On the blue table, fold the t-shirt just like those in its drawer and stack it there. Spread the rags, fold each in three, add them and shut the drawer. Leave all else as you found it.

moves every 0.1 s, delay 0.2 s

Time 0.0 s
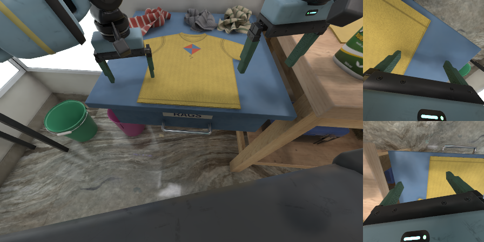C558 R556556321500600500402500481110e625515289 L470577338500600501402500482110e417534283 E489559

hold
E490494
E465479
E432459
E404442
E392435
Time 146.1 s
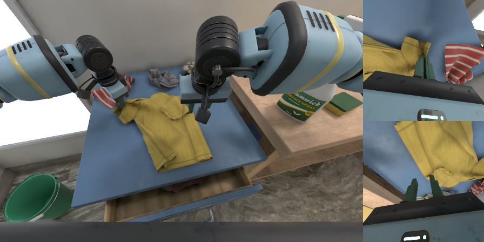C551 R517583329496595531400499493031e594533298 L449600350497599513431488571003e397546287 E500552

R482513541509500500503
R483514541509501500500
R484514541510500500500
R485516541510500501500
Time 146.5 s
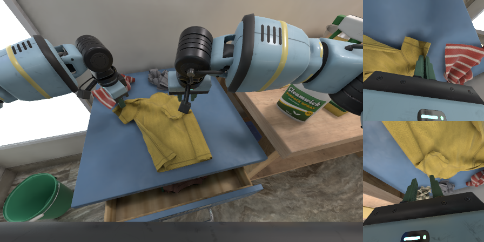C551 R510587345496591542400499493034e586536300 L449600350497599513431488571003e397546287 E500552

R486516540509500501500
R490513533507500500500
R493509523505500500500
R497504512
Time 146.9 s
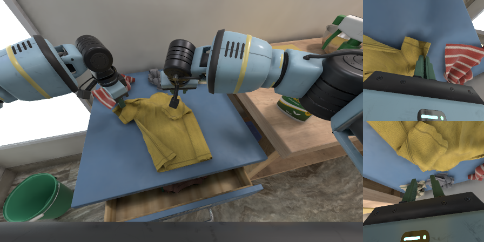C551 R504594362496585553400500494034e576541302 L449600350497599513431488571003e397546287 E500552

hold
R500500501501500500500
R500500500
hold
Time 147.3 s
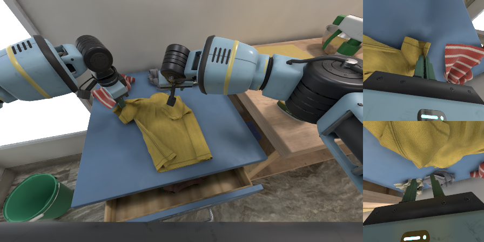C551 R502596368496582557400500494034e572543302 L449600350497599513431488571003e397546287 E500552

hold
R501503501
R501506501
R501509501
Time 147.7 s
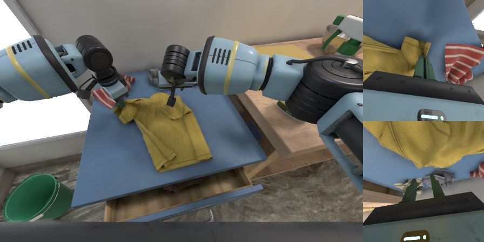C551 R502596368497582557400500494034e572543302 L449600350497599513431488571003e397546287 E500552

R501511501
R501512502
R501512502
R500513501
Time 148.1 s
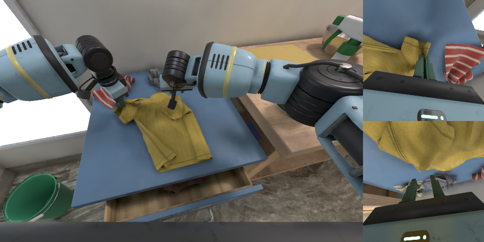C551 R503601369497582557400500494034e572545302 L449600350497599513431488571003e397546287 E500552

R500513501
R500512501
R500511501
R500510501
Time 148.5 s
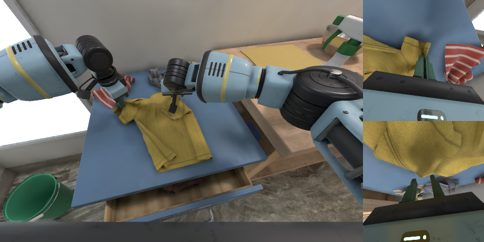C551 R503606369497582557400500494034e571548302 L449600350497599513431488571003e397546287 E500552

R500507501
R500503500
hold
hold
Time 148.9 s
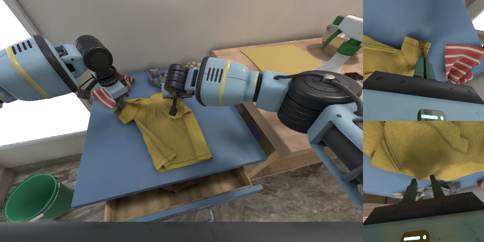C551 R503609370496582557400500494034e571550302 L449600350497599513431488571003e397546287 E500552

hold
R500500500500500500492
hold
hold
hold
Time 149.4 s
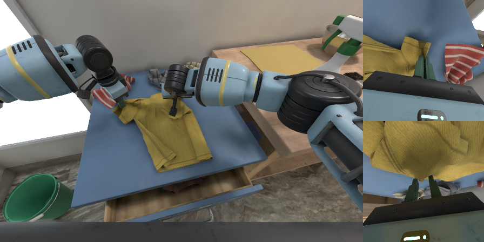C551 R503609370496582557400500494026e571550302 L449600350497599513431488571003e397546287 E500552

R500500500500500500493
hold
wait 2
R500500500500500500492
hold
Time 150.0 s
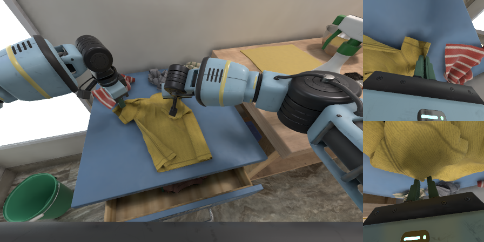C551 R503609370496582557400500494019e571550302 L449600350497599513431488571003e397546287 E500552

R500500500500500500503
hold
R500500500500500500493
R500500500500500500493
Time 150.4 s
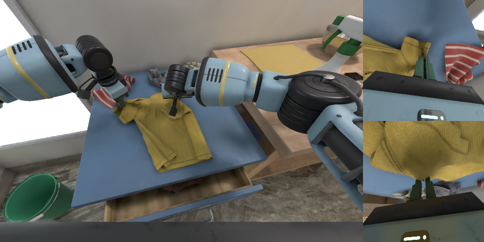C551 R503609370496582557400500494014e571550302 L449600350497599513431488571003e397546287 E500552

R500500500500500500495
hold
hold
hold
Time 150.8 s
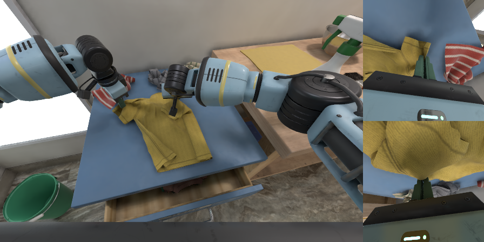C551 R503609370496582557400500494003e571550302 L449600350497599513431488571003e397546287 E500552

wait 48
R501496501 L497498499
R502491502501500500500 L494496498501501501500
R503486503 L492493497503501501500
R504484503501500499500 L490492496503500501500
R505482503502500499500 L490491495502500500500e489493492
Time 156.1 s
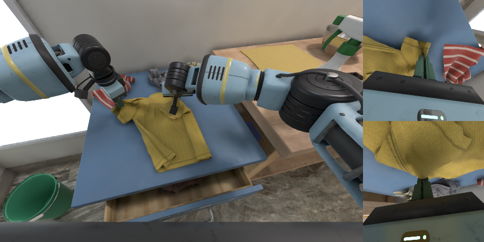C551 R503606370496581558400500494003e572548302 L447599349496599515431486571003e395545286 E500552

R504482502 L490491495502500500500
R504483502501501499500 L491491496503500501500
R503483502501501499500 L491491497503500501500
R503482501 L493491496502501501500
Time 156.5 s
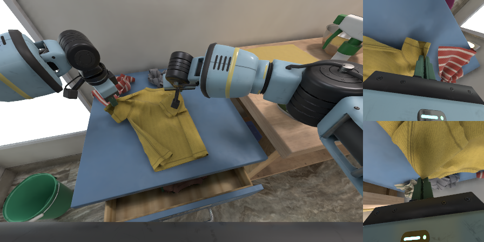C551 R505598371498580560400502494003e573544302 L443595347495598519431483571003e390543282 E500552

R504483501501500499500 L493491496502502501500
R505483500502500499500 L494491495502502501500
R505482499 L493491495502502501500
R505482498501501499500 L494491495502502502500
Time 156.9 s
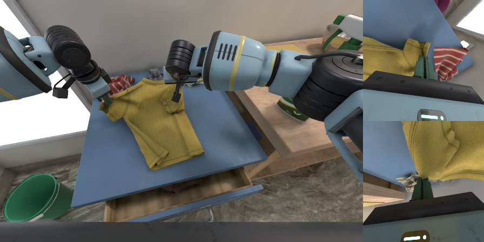C551 R507592372499579561400503494003e574541302 L440591346495597522433480571003e388542280 E500552

R505483497501501499500 L495491495502502502500
R505484496501500499500 L495491494502502501500
R506483496501500499500 L495490494503502501500
R506482495502500499500 L496490494503502501500
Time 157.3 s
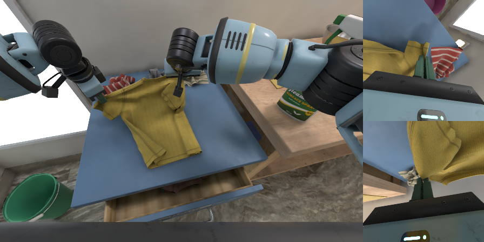C551 R509584370500578562400504495003e577537301 L438587343493596526435476572003e385540278 E500552

R506484495 L496492494502502501500
R505487496501501499500 L498494495501502501500
R504491498 L498495497
R502496499 L498497499500500501500
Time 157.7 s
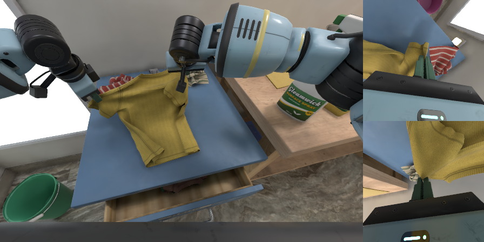C551 R511576368501577564400505495003e581532301 L436583341493595530438473574003e382539274 E500552

R501498500
hold
hold
hold
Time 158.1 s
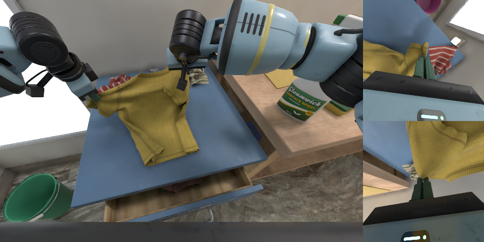C551 R511575368501577564400505495003e581531301 L436583340493595530438472574003e382539274 E500552

hold
R502496497499500501500 L500496498500500500500
R502490493498500502500 L501490496500500499500
R504483488497500502500 L502485493
R504480485497499503500 L502482492499500498500e497491496
R505479485496499504500 L503481492499501498500e497491496
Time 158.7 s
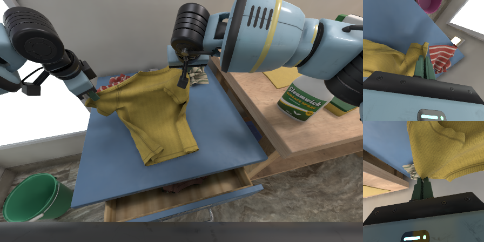C551 R512571365499578562400503495003e583529300 L436579339494595530438473574003e381537273 E500552

R505479484496499504500 L503480492499501498500e497491496
R505479484496499504500 L504481491499500498500
R506479484495499504500 L504480491499500498500
R507480483495500504500 L504482490499500498500
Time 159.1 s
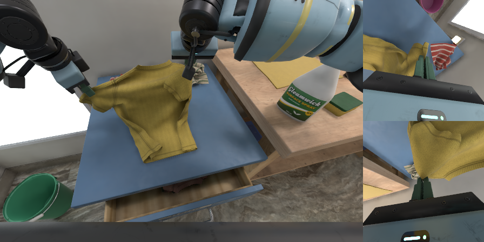C551 R514563359494581558400497493003e588526299 L438572336497596529438476575003e380535272 E500552

R507480483496500504500 L505482490499500498500
R507481483496499504500 L506482490500500498500
R507481483496499504500 L506482490500501498500
R507481483496499504500 L506482490499501497500
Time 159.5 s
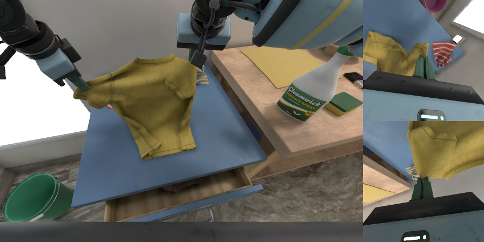C551 R516555352488584553401490493003e593523296 L440564331500596528437478575003e380532271 E500552

R508481483495499504500e512490493 L506483490
R508482482495499504500 L506484489499500498500
R508483482495500503500 L507484489499501498500
R509484482494500502500 L507484488498501498500
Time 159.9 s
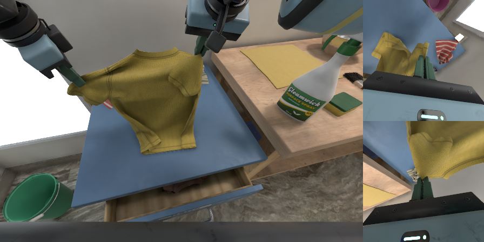C551 R519547344482586548402483492003e599520294 L443557327504596527437481575003e380530271 E500552

R510484482492501501500 L507484488497501498500
R511484481492501501500 L508484488497502498500
R511484481492501501500 L509485488497502498500
R512485481492501501500 L510485487497502498500
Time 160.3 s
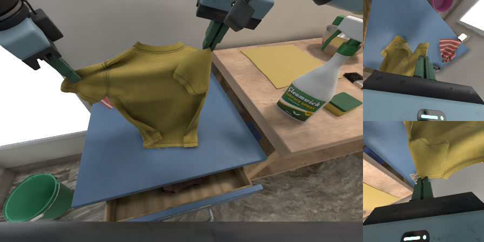C551 R524539335479590538402479495003e604516291 L446549321508597524438486577003e381526271 E500552

R512485481492501501500 L511485487497502499500e506489503
R513485481492501501500 L511485487497501499500e504488501
R513485481492501501500 L512485487497501498500
R513485481492501501500 L513486487497502498500
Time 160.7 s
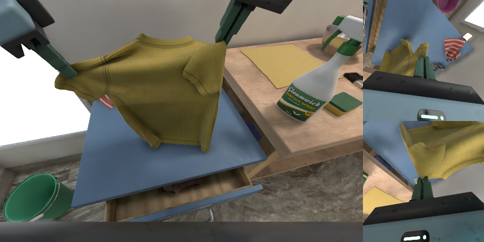C551 R528533328478593529403477499003e606514289 L450543316510597520440490579003e383523272 E500552

R514486481492501501500 L513486486497502498500
R515486480492501501500 L514486486497502498500
R515487480492501501500 L514486485497502498500
R516487480492501501500 L514487485497501498500
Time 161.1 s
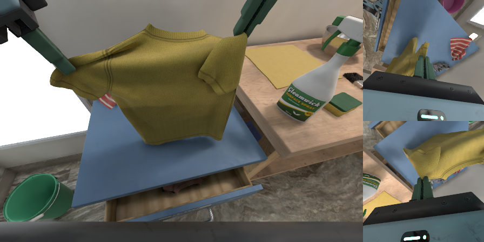C551 R535526319476596517403475504003e610512285 L456537310514598516441496581003e386519274 E500552

R516487480492501501500 L515487485497501498500
R516487480492501501500 L516487485497502498500
R516488481493501501500e510495490 L516487486497502499500
R513491485494501500500 L512490489498501499500
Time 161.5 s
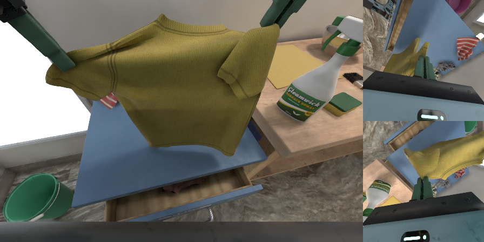C551 R541521310474596507404474508003e614511282 L463531303517598511443501582003e390515276 E500552

R509493489495500500500 L508494491498501499500
R504496494 L504497496
L501499499
hold
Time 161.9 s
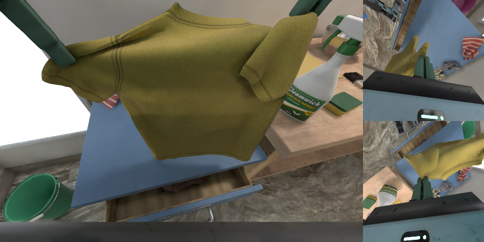C551 R546517305474597500404474510003e617509280 L467527299519598508445503583003e392512277 E500552

hold
hold
B492498506
B478496518
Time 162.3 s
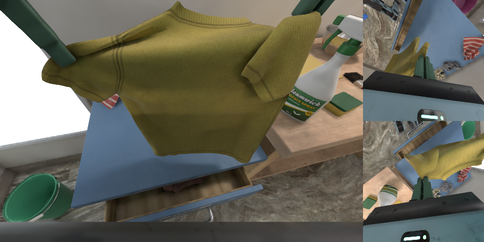C551 R546517305474597500404474510003e617509280 L467527299519598508445504583003e392512277 E500552

B463492531
B452490539
B448489541
B453490538
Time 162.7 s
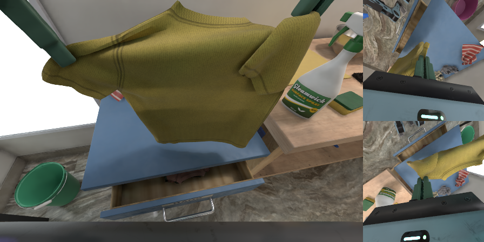C551 R546517305474597500404474510003e617509279 L467527299519598508445504583003e393512277 E500552

B465492529
R501502504 B480496517
hold
hold
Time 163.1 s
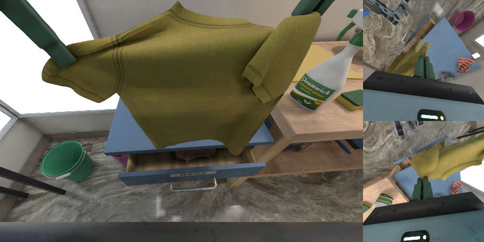C551 R546517305474597501404474510003e617510281 L467527299519598509445503583003e392512278 E500552

hold
hold
hold
hold
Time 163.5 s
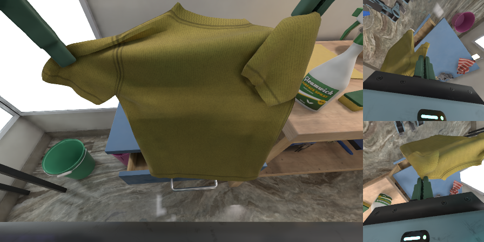C551 R546518305474597500404474510003e617510279 L467527299519598508445504583003e392512277 E500552

hold
hold
hold
R500507500 L500507500501500501500
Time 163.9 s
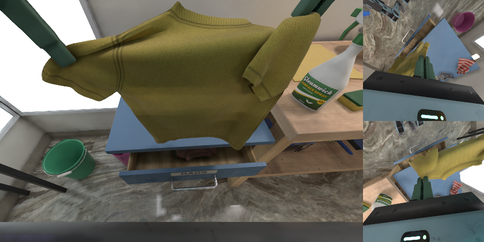C551 R546518305474597500404474510003e617510279 L467527299519598508445503583003e392512277 E500552

R500514501501500500500 L500515501
R500521504503500500500 L500522503502499501500
R499523506504501499500 L500524505503499501500
R499522512506501499500 L499523509503499502500
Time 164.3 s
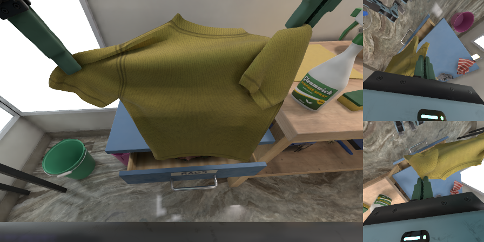C551 R545523306474597502404474510003e619513280 L467533300517598510444501583003e391515277 E500552

R499519518509501498500 L499520515503500502500
R499518525510501498500 L498518521503500502500
R498517529510501498500e500507503 L498517525503499503500
R498517530510501498500e500505502 L498516527504499503500
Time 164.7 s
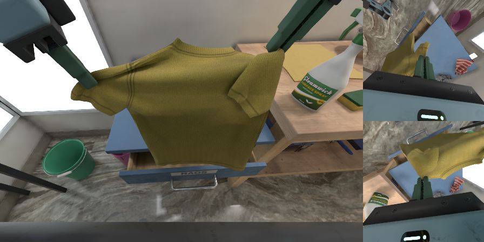C551 R545532313476596514404475508003e620517281 L467542306515598515444496583003e391519279 E500552

R498516529510501498500 L498516526504499502500
R498517527509502498500 L498516524503499502500e503505504
R498518525507501498500 L498518522503500503500
R499519524505501498500 L498518521503500503500
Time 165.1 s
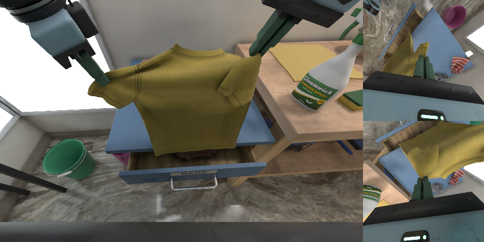C551 R544538324479594526403476507003e620519282 L466548316512597519443491582003e392522281 E500552

R499518524505501497500 L498518521503499503500
R498519524505501497500 L498518521503499503500
R498518524506501497500 L498518522503500503500
R499519523506501497500 L498518521503500503500
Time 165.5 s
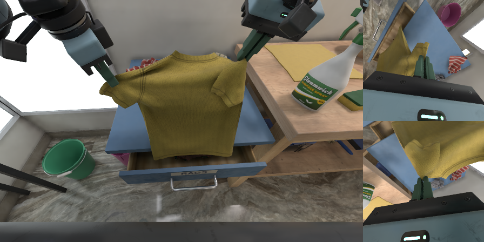C551 R543547336483592534402480507003e617523285 L465557326506597523443484581003e394526284 E500552

R499518523505501497500 L499518521502499503500
R499519523505501497500 L499518521503499503500
R498519523506501497500 L498518521503500503500
R499519523506501497500 L498518521503500503500e506504505
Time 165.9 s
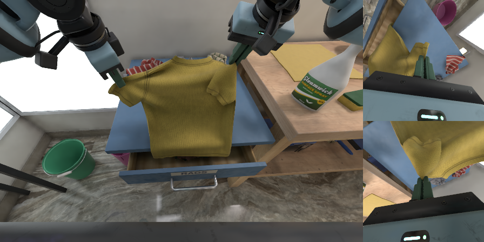C551 R543554344487590541402483506003e615526287 L465563334503597526444480580003e396528286 E500552

R499519523505501498500 L498518521503499503500
R499518523505501498500 L498518521503499502500
R498519523504501497500 L498518521503500502500
R498518523504500497500 L498517520503500501500
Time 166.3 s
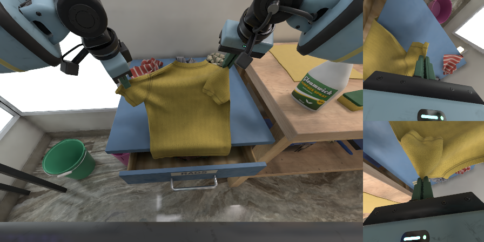C551 R542563354491587548401486507003e612530290 L464571344499595530444474579003e399531288 E500552

R498519522504500498500 L498517520503500500500
R499519523504500498500 L498517521503500500500
R499519523504499498500 L498517521503499501500
R499519523504499497500 L498517521
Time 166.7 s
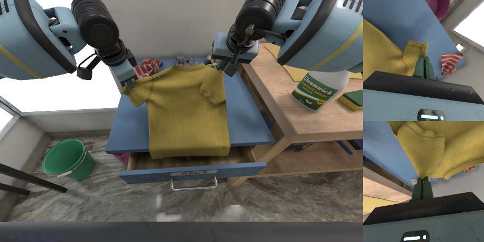C551 R541571364494585552401489506003e608534292 L463579353498594533445471578003e401535290 E500552

R499518522504500497500 L498517520503500500500
R499519522504500498500 L498517520e504506502
R499519522504499498500 L498517519503500500500
R499520522504499498500 L498516519503500501500
